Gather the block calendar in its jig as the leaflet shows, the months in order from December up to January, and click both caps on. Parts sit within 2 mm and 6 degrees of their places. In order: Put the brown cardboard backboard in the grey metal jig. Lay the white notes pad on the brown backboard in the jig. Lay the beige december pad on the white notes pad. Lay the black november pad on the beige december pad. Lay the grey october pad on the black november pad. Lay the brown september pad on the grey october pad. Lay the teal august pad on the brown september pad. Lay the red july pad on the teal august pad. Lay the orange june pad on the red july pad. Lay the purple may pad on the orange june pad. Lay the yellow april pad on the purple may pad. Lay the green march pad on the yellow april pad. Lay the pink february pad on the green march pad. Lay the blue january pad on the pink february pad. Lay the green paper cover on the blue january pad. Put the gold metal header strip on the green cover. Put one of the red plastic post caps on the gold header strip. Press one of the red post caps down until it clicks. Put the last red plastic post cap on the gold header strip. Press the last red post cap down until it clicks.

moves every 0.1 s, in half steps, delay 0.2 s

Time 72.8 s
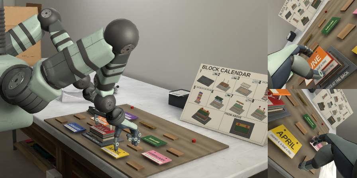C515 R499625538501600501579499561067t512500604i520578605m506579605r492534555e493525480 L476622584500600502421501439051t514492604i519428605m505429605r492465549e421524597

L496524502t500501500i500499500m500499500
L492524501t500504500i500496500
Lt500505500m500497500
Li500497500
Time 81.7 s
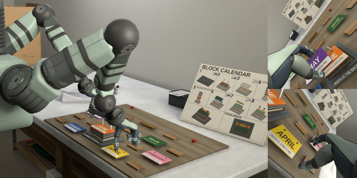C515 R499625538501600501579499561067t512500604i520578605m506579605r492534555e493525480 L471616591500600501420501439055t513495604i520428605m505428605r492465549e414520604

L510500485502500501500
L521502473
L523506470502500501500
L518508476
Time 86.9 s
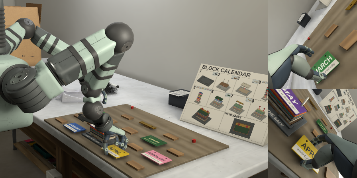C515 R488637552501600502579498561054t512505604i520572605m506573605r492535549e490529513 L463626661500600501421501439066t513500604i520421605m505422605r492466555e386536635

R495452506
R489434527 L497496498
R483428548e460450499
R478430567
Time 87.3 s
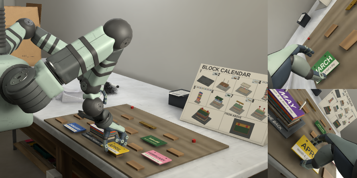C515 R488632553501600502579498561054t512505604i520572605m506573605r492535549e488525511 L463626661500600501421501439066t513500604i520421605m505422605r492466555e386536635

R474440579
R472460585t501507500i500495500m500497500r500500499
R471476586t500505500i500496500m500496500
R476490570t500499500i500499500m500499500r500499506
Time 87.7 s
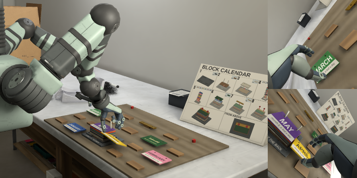C515 R483619566501600501579498561045t512511604i520568605m505570605r492535549e478515514 L463626661500600501421501439066t513500604i520421605m505422605r492466555e386536635

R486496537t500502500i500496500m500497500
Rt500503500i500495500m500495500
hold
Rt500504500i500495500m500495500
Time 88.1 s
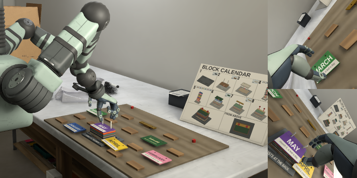C515 R479616580501600501579498561040t513514604i520565605m505567605r492534553e472515523 L463626661501600501421501439066t513500604i520421605m505422605r492466555e386536635

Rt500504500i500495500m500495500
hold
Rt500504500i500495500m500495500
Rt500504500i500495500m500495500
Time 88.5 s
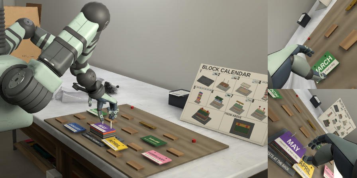C515 R479616580501600501579498561031t513518604i520560605m505562605r492534555e472515523 L463626661500600501421501439066t513500604i520421605m505422605r492466555e386536635

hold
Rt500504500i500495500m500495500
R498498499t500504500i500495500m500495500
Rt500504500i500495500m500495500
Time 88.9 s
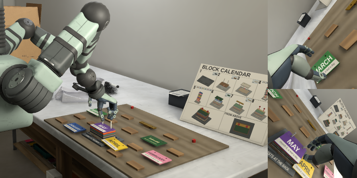C515 R479616580501600501579498561020t513522604i520554605m505556605r492534555e472515523 L463626661501600501421501439066t513500604i520421605m505422605r492466555e386536635

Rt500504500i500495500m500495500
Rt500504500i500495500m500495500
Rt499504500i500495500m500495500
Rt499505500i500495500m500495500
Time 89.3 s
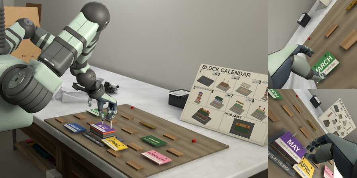C515 R479615580501600501579498561010t513527604i520548605m505550605r492534555e472515523 L463626661501600501421501439066t513500604i520421605m505422605r492466555e386536635

Rt500501500i500499500m500499500
R510500480502502501500t500496500i500508500m500507500
R523500457505504504500t500492500i500508499m500511500
R535508439508504506500t500489500i500514500m500513500
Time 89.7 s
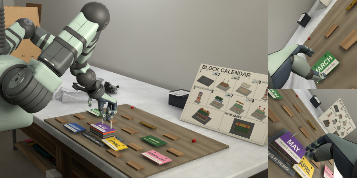C515 R479615580501600501579498561000t512531605i520543606m505544605r492534555e472515523 L463626661501600501421501439066t513500604i520421605m505422605r492466555e386536635

R540520430508504509500t500488500i500515500m500512500
R529536447507504508500t500488500i500515500m500512500
R513546474t500488500i500513500m500512500
R501538493t500488500i500512500m500512500
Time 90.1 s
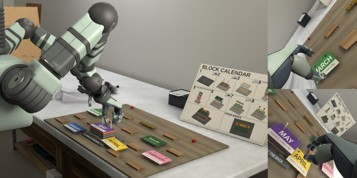C515 R485617569497600506581499559024t513521605i520556606m505558605r492534555e480516512 L463626661501600501421501439066t513500604i520421605m505422605r492466555e386536635

Rt500488500i500512500m500512500
R498502499t500489500i500510500m500510500
Rt500493500
hold
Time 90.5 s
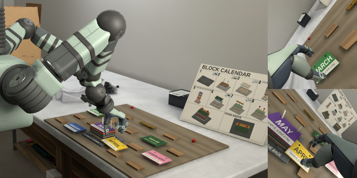C515 R487625566496600507582499558053t512507605i520572606m506572605r492534555e484521513 L463626661500600501421501439066t513500604i520421605m505422605r492466555e386536635

R500500497
R498518499
R497540500
R498548503
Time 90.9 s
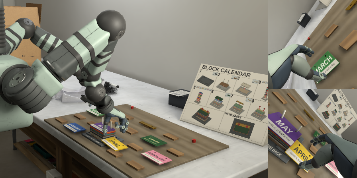C515 R487625566496600507582499558066t512500605i520578606m506578605r492534555e484521513 L463626661501600501421501439066t513500604i520421605m505422605r492466555e386536635

R499542502501500498500i500501500m500499500
R497530500t500503500i500498500m500495500
R498516499t500504500
R500506497m500495500
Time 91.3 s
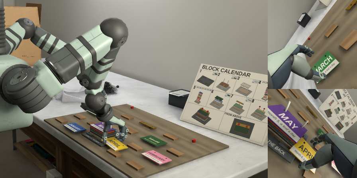C515 R487633567496600507582499558066t512500605i520578606m506578605r492534555e486527518 L463626661500600501421501439066t513500604i520421605m505422605r492466555e386536635

Rt500504500i500497500m500495500
Rt500504500m500495500
Rt500504500m500499500
Rt500499500i500497500m500501500
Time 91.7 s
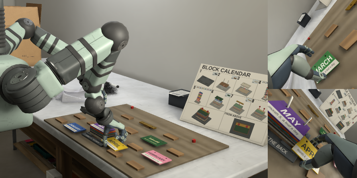C515 R487636567496600508582499558059t512503605i520576606m505573605r492534555e487529520 L463626661500600501421501439066t513500604i520421605m505422605r492466555e386536635

hold
hold
Ri500497500
hold
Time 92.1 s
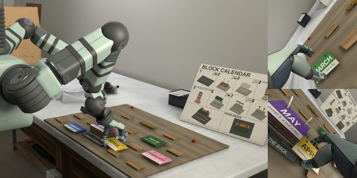C515 R487636567496600508582499558057t512503605i520573606m506573605r492534555e487529520 L463626661501600501421501439066t513500604i520421605m505422605r492466555e386536635

R501486493i500502500e507496485
R504470488t500505500i500501499m500497499
R505448491497498498500t501507500i500499499r500500497
R501432496494496495500m500497500
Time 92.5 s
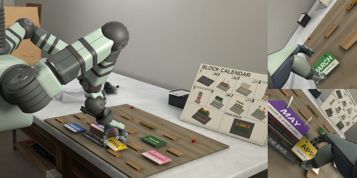C515 R487635567496600507582499558058t512502605i520572606m506573605r492534555e487529519 L463626661500600501421501439066t513500604i520421605m505422605r492466555e386536635

R489426511492494494500t500506500i500496500m500496500
R479428530494494495500t500501500m500498501r500500502
R471450551495496496500t500503500i500494500m500496500
R463476567t500504500i500495500m500495500
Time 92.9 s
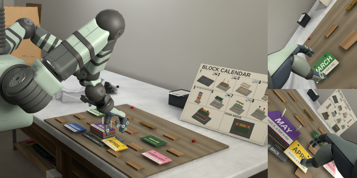C515 R487622566499600504580498560048t513509605i520570605m505570605r492534552e482519513 L463626661500600501421501439066t513500604i520421605m505422605r492466555e386536635

R465496561i500495500m500495500
R471500546t500504500i500495500m500495500
R484500523t500504500i500496500m500495500
R493498505t500504500i500496500m500495500
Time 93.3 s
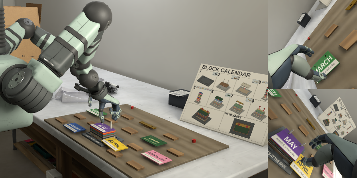C515 R480616579501600502579499562039t513513605i520564605m505564605r492534555e473515521 L463626661500600501421501439066t513500604i520421605m505422605r492466555e386536635

Rt500504500i500496500m500495500
Rt500505500i500496500m500495500
Rt500505500i500496500m500495500
Rt500505500i500496500m500495500
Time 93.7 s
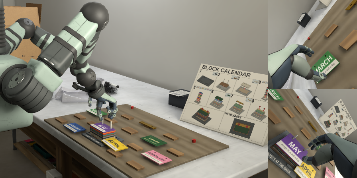C515 R478616582500600502579499562029t513517605i520559605m505558605r492534555e471515524 L463626661500600501421501439066t513500604i520421605m505422605r492466555e386536635

Rt499505500i500496500m500495500
Rt499505500i500496500m500495500
Rt500505500i500496500m500495500
Rt500505500i500496500m500495500
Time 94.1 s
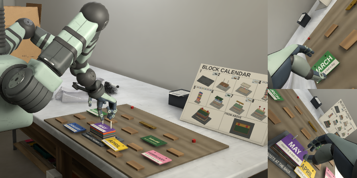C515 R478616582500600502579498562019t513523605i520555605m505553605r492534555e471516524 L463626661501600501421501439066t513500604i520421605m505422605r492466555e386536635

Rt500505500i500496500m500495500
Rt500505500i500496500m500495500
Rt500505500i500496500m500495500
R501498496t500499500i500501500m500505500
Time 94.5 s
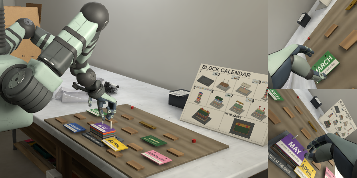C515 R478616582500600502579498562007t513528605i520550605m505547605r492534555e471516524 L463626661500600501421501439066t513500604i520421605m505422605r492466555e386536635

R508498481502502501500t500494500i500506500m500510500
R517498465503504502500t500490500i500510500m500513500
R523498454505504504500t500488500i500511500m500513500
R525500451505502504500t500488500i500512500m500512500e538504451
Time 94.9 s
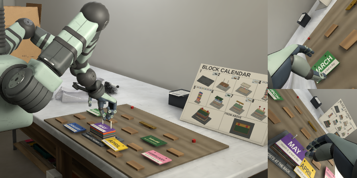C515 R479616581500600502579499561006t513530605i520549605m505548605r492534555e472515523 L463626661501600501421501439066t513500604i520421605m505422605r492466555e386536635

R525504448506504505500t500488500i500512500m500512500
R524510450505504507500t500488500i500512500m500511500
R517520462t500488500i500511500m500511500
R511532476t500488500i500511500m500511500
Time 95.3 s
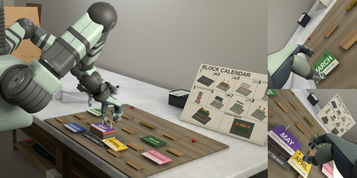C515 R483616573498600505580499560031t513518605i520561605m505561605r492534555e479515513 L463626661501600501421501439066t513500604i520421605m505422605r492466555e386536635

R505536487t500491500i500508500m500509500
R502534494
R498520499
R497508498
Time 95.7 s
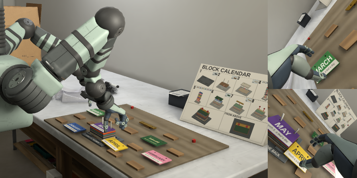C515 R487621566496600507581500558059t513504605i520575605m506575605r492534555e484519510 L463626661500600501421501439066t513500604i520421605m505422605r492466555e386536635

hold
hold
R500522500501502498500
R500546500
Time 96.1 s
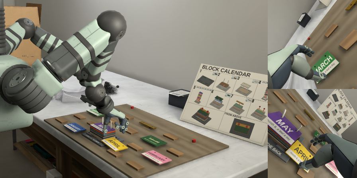C515 R487625566496600507581500558066t512500605i520578605m506579605r492534555e485521512 L463626661500600501421501439066t513500604i520421605m505422605r492466555e386536635

R499550502
R499540502t500499500i500498500m500498500
R498526499t500503500i500495500m500495500
R497514498
